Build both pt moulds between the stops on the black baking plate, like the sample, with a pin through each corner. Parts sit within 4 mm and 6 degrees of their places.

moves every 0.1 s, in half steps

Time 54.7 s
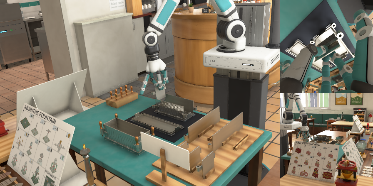C521 R516628598512599494569487429000t500492646i589471645m506505648r494506646l400467640e574490618

R498552499
R498542499
R496528502
R495520504
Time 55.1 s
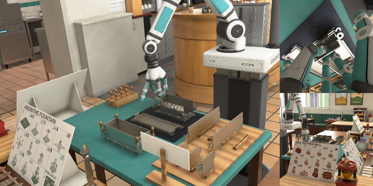C521 R515638598512599494569487429000t500492646i589471645m506505648r494506646l400467640e567494617

R498516503
R501514503
R502512501
R506510499502502501500
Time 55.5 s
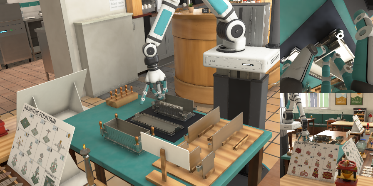C521 R515642598512599494569487429000t500492646i589471645m506505648r494506646l400467640e564496616

R507508497504500505500
R508506495507500507500
hold
hold
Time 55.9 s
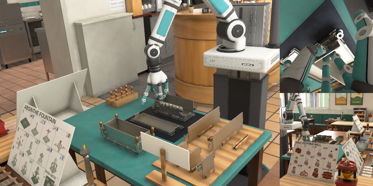C521 R516643597509600497569492428000t500492646i589471645m506505648r494506646l400467640e565496614

hold
Rt500506497m494492495r505494496
R502498501t500499500m500499500r500499500
Rm500501499r500501500
Rm500501499
Rt500500499m500501498r500501499
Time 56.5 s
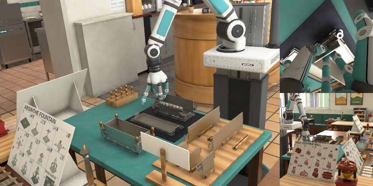C521 R516643597509600497569492428004t500490646i589471645m507507649r493507647l400467640e565496614

Rt500499499m500501499r499501499
Rt500495499i502500499m502503499r497503499l499500499
Rt500493500i513496493m503505499r498503500l493498495
Rt500496501i515495491m502504500r499503501l490497492
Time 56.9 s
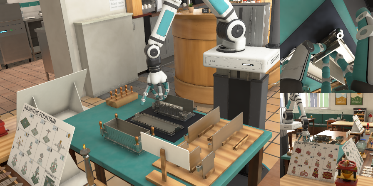C521 R516643597509600497569492428012t500485646i596469642m509510647r491510646l397466638e565496614

R502496501i514495491m501503500r500503501
R502484501t500498501i511496492m501504500r498504501l493498494
R502470501i510497492r498503500l495499496
R502454497t500498500l497499497
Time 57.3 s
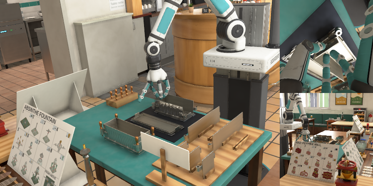C521 R515639597509600497569492428018t500483647i609464633m510514647r490513647l389464631e567494615

R504446490
R508460458l499499498
R510482419499498502500i501500499l497499497
R512496390l497499498
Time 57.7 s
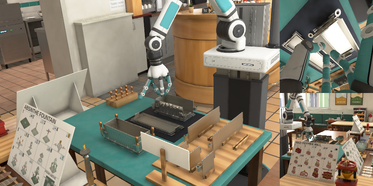C521 R517631587508600497570492429020t500482647i612464630m510515647r490514647l390464632e573491613

R514500375
R518500370499500502500i502499498
R518498370501498503500
R518498370499498502500l499500499
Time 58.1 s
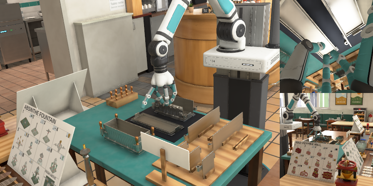C521 R520631555506600499571494429020t500482647i613463629m510515647r489514647l388463630e573495600

R516498369i501500499
R515498370498500503500
R515500370
R517500371499498502500
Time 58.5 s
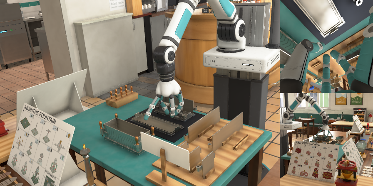C521 R524632525505600499571496430020t500482647i613463629m510515647r489514647l387464629e573502586

R517498371
R515498370496498502500
R515498370
R516498376499500502500
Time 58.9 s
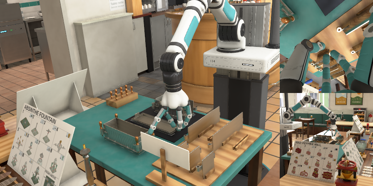C521 R527631499504600498572496431020t500482647i613463629m510515647r489514647l387464629e574514571

R514498384499500502500
R510498416
R505498454
R502496482497500501500
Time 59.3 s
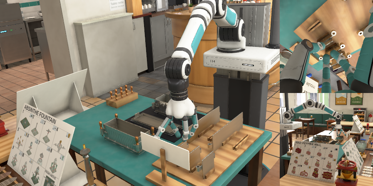C521 R529632479503600498572497431020t500482647i613463629m510515647r489514647l387464629e574527561

hold
hold
hold
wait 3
R497498505
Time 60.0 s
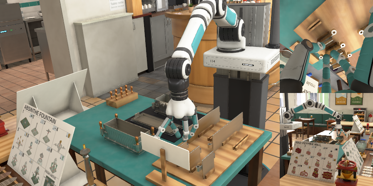C521 R529632479503600498572497431020t500482647i613463629m510515647r489514647l387464629e574527561

hold
hold
hold
R501510503
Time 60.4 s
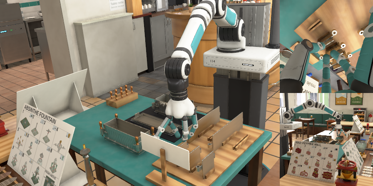C521 R529632479503600498572496431020t500482647i613463629m510515647r489514647l387464629e574527561

R501524503499500502500t500502500m499498500r501499500
R498532499t500505500m497495500r503496500
R497532498
R495528497t500505500m496495500r503496500
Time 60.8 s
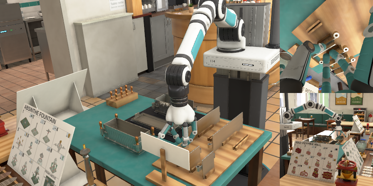C521 R528638478502600498572497431013t500486647i613463629m508511647r491512647l387464629e574530559

R494520499t500505500m496495500r503496500
R496510500t500505500m496495500r503496500
R497506501t500505500m495494502r504495500
R499502502r505494502
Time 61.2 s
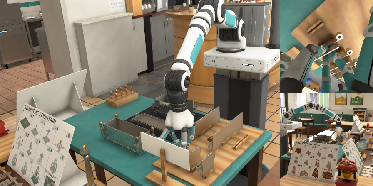C521 R528642477502600497572497431005t500491647i613463629m506508649r493508648l387464629e573534558

Rt500503498i499500500m496495495r505494499
Rt500509494i496501503m492490490r507492492l503501503
Rt500515490i494502505m490487487r510489487l506502505
Rt500516490i494502505m489487488r510489488l506502505
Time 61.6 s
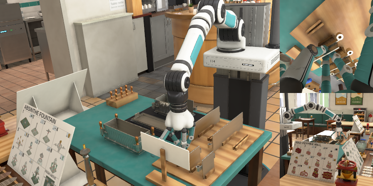C521 R528642477502600497572497431001t500492646i610464631m506506648r494506648l390464631e573534558

R501484503i494502505m488485491l506502505
R501468503i494502505r510488490l506502505
R500434504i494502504l506502504
R498402503i494502504m489484489l506502504
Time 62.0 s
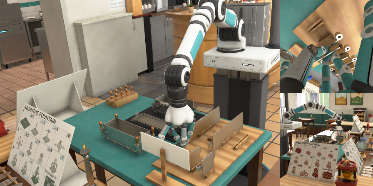C521 R528635477502600497572497431000t500493646i603467637m505506650r493507647l397467637e574530560

R499382502i494502504r510489491l506502504
R501388503i493502504m488484489l507502504
R501418506i493502504l507502504
R501452510501506498500i493502504m488484488l507502504
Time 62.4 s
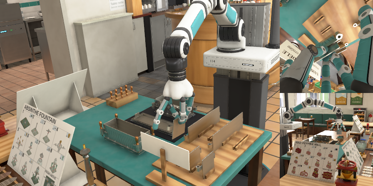C521 R528612478502600497572497431000t500493646i595469642m505506650r493507647l405469642e576520564

R505478526503524499500i495502503l506502503
R509492546503544502500
R514496565503564502500
R517498579503578502500i499500500r509490492
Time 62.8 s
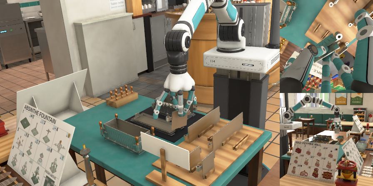C521 R530610486501600499546499411000t500493646i590471645m505506650r493507647l411471645e579512570

R518498584503582502500
R518498584503582502500
R519498583502584504500
R519498583504584505500
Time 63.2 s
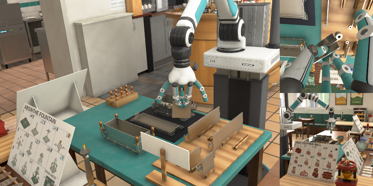C521 R534610505498600501484501401000t500493646i589471645m505506650r493507647l411471645e584500581

R518496584504584505500
R518496584501584506500m487483487r509491493
R518498584500582507500
R518498584500582507500
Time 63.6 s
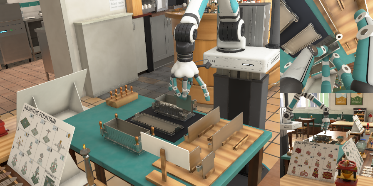C521 R538610523495600504428499431000t500493646i589471645m505506650r493507648l411471645e589491591

R518498584500584507500t500515490r511488490
R519498583497584508500
R519498583497582508500
R516498583497582508500
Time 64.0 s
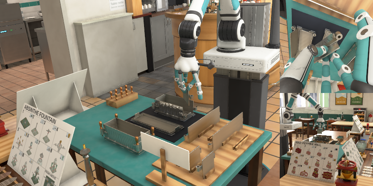C521 R542610541492599506401493488000t500493646i589471645m505506650r493507647l411471645e595485602

R516498583498584511500
R519504583498582511500
R518526577496578510500
R515548571496570510500
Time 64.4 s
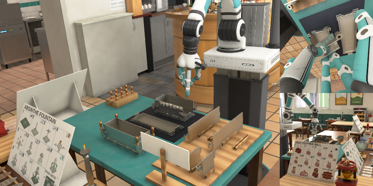C521 R546613559490599509414486548000t500493646i589471645m505506650r493507647l411471645e600482611

R512548550499548506500
R506536528498526503500
R503518511499512502500
hold
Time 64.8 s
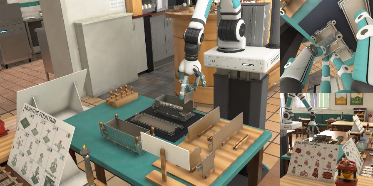C521 R548621566489599511429485569000t500493646i589471645m505506650r493507647l411471645e598483610

hold
hold
R500506504500500507500t499514491m488482486
R500514504499500513500
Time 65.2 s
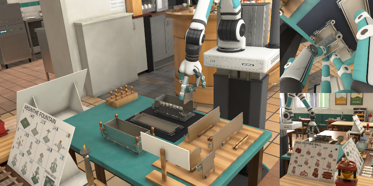C521 R547621566487599511429483569000t500493646i589471645m505506650r493507647l411471645e599483610

R502518501498498511500
R502520501
R499536502
R499550502
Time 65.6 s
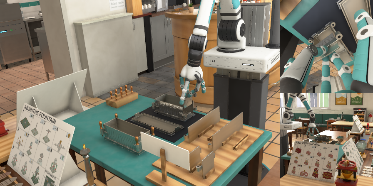C521 R547627566482598510430480568000t500493646i589471645m505506649r494506647l411471645e596484606

R500552500
R502542501
R503530499
R504520498
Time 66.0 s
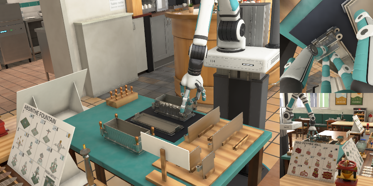C521 R548638565482598510430480568000t500493646i589471645m505506649r494506647l411471645e590488599

R503516499
R501514503
R500512504
R498510503498500499500
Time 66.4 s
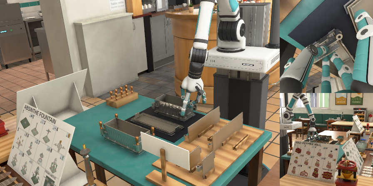C521 R548641565482598510430480568000t500493646i589471645m505506649r494506647l411471645e588490596

R496506507495500497500
R495504508493500493500
R496502507
hold
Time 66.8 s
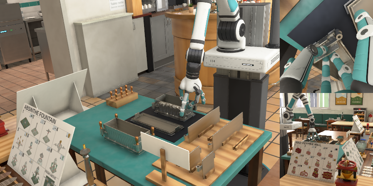C521 R547643566486599507429485569000t500493646i589471645m505506649r494506647l411471645e586490597

hold
hold
hold
hold
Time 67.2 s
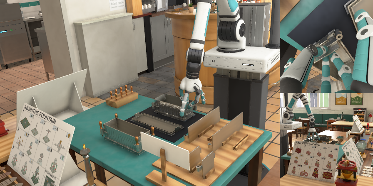C521 R547643566486599507429485569000t500493646i589471645m505506649r494506647l411471645e586490597

R502500501
Rt499513492m488481487r512488490
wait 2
R499498502t500507496m494490494r506494495
Rt500501500m500500499r500501500
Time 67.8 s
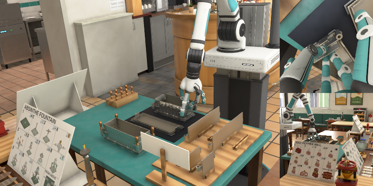C521 R547642566485599507429485569000t500492646i589471645m505506650r494506647l411471645e587490597

R499498502t500500499m501501498
Rt500500499m501501498r500500499
Rt500499499r500500499
Rt500499500m500501499r499501500
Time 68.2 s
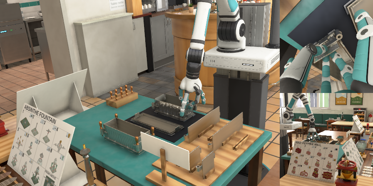C521 R547642566485599507429485569005t500491646i589471645m507508649r493508647l411471645e587490597

Rt500495500i502500499m502504499r497503500l498499499
Rt500493500i511496494m503505499r498504500l489496494
Rt500495500i516495491m502504499r499503499l484495491
R501498503t500500501i513496492m500501499r501501499l485495490
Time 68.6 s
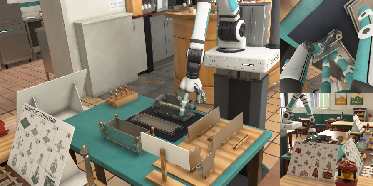C521 R547642566485599507429485569014t500485646i598468640m509512647r491511647l402468640e587490597

R501488503t500498500i512496491m501502499r499503499l488496491
R501474503i509497493m502503500l491497493
R502456501t500497500i507498494r498503500l494498495
R502446497
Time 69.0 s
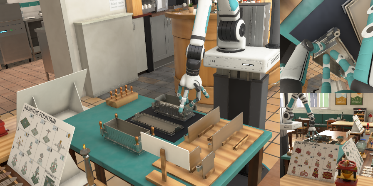C521 R547637566485599507429485569019t500483646i611464631m510514647r490514646l389464631e590487601

R510458473496500495500
R521480444495500490500l499500499
R529496416492500486500
R534500396490500482500
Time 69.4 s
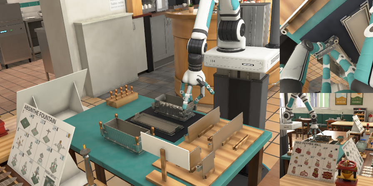C521 R552631554492600503428492569020t500482647i612464630m511515647r489515646l388464630e593487600

R535500395488500481500
R533500402490498482500
R525498430491498488500
R514498462493500493500
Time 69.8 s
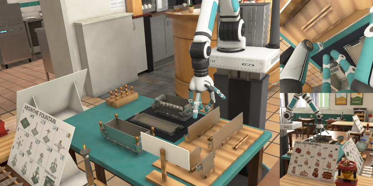C521 R559632533503600497428505569020t500482647i612464630m511515647r489515646l387464629e591491591

R506498487
R501498498
hold
hold
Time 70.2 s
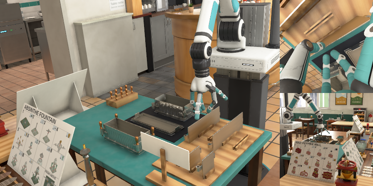C521 R560631531505600495428507569020t500482647i612464630m511515647r489515646l387464629e591491590

R498512503
R498526503499500497500t500502500m498498500r501499501
R499534502t500505500m497495500r503497500
R499532502t500505500m497495500r503496500
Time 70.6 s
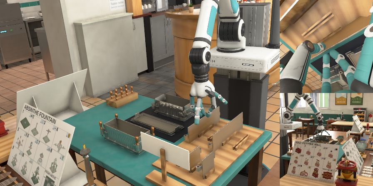C521 R559638530506600495428508569015t500485647i612464630m509512647r491513647l387464629e589494587

R501526503t500506500m496495500r503495500
R501520503t500506500m496495500r503496500
R499512502t500506500m496495500r503495500
R499506502t500506499m495493501r504495499
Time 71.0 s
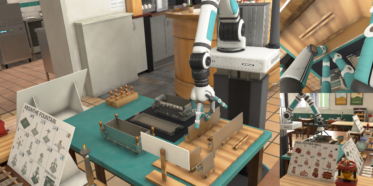C521 R559642530506600495428508569004t500491647i612464630m506508649r493509648l387464629e587496584

Rt500501499m497496500r505494501
Rt500504498m496495496r506494500
Rt500510494i497501503m492490490r506493493l504501503
Rt500516490i494502505m489487488r509489488l506502505
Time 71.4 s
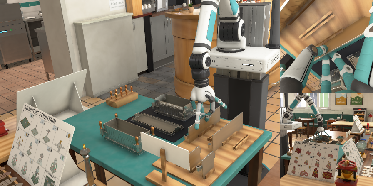C521 R559642530506600495428508569002t500492647i612464630m506507649r494507650l388464630e587496584

Rt500517489m489486488r510489487l506502505
R501486503i494502505m490486489r510489489l506502505
R500466504t500515491i494502505r510489491l506502505
R495430504500498500500i494502504l506502504
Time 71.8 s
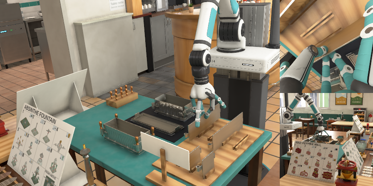C521 R559637531506600495428508569001t500493646i604467637m505507648r494507647l397466637e588495586

R487398506499492502500i494502504r509489492l506502504
R460392515500470504500i493502504l506502504
R430408525501448506500i493502504m489485489l507502504
R404444530500432507500i493502504l507502504
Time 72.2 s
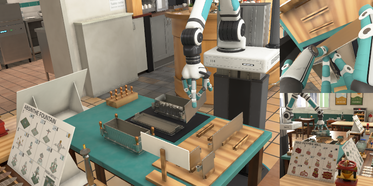C521 R551618533504600495414506551001t500494646i597469641m505507648r494507647l403469641e592487598

R393476532500422507500i494502503l507502504
R389494534502418508500i494502503l506502503
R388500536503416511500
R390512537503416511500
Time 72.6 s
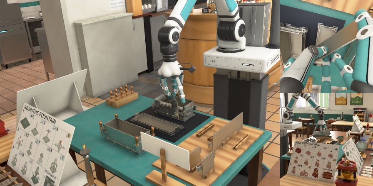C521 R523615541499600497401499483001t500494646i589471645m505507648r493508647l411471645e584490599

R391530536504418509500
R394560533505422508500
R404582530505430508500m489485488r509490492
R434570523503450507500
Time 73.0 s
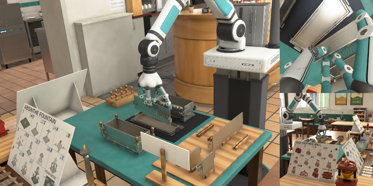C521 R501630548496600499425496434001t500494646i589471645m505507648r494508647l411471645e569500595

R467542512502472504500
R490516505
R499504502499498502500
hold
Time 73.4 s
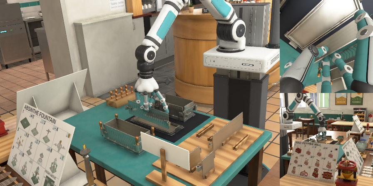C521 R499633549495600499431496428001t500494646i589471645m505507648r494508647l411471645e564503594

hold
Rt499515490m488484487r508491493
hold
R502496501
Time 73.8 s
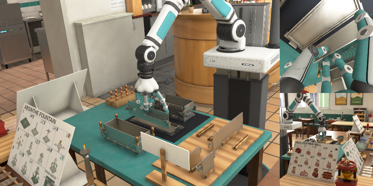C521 R499634549495600499431496428001t500494646i589471645m505507648r493508648l411471645e564503594

hold
hold
hold
R506508506503502499500
R511518509504502500500
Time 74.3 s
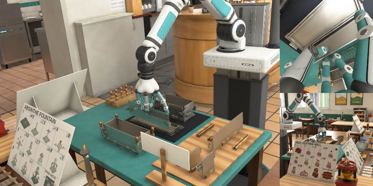C521 R499635550495600501430497428001t500494646i589471645m505507648r493508648l411471645e564504593

R509518508
R504512505
R502512504
R502512501t499515490r508492494
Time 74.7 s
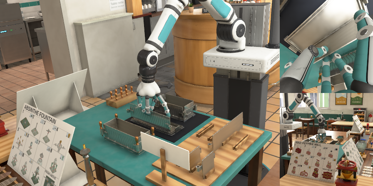C521 R500639550495600501430497428001t500494646i589471645m505507648r493508648l411471645e563505592

R503510499
R506506499
R508504498
R507502500498500499500
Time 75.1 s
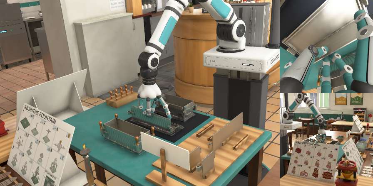C521 R501641549495600501430497428001t500494646i589471645m505507648r493508648l411471645e563506591

R502504501495500497500
R497506505493500496500t499515490r510487490
R496506507496500495500
R497504505498500496500
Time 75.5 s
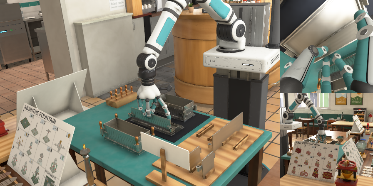C521 R501642550498600498430497429001t500494646i589471645m505507648r493508647l411471645e561507592

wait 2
Rt499511493m491487491r508491493
R501498503t500504498m497496497r503497498
Rt500499500m500501500r500501500
hold
Rm500500499r499500499
R502498501t500499499m500500499r500500499
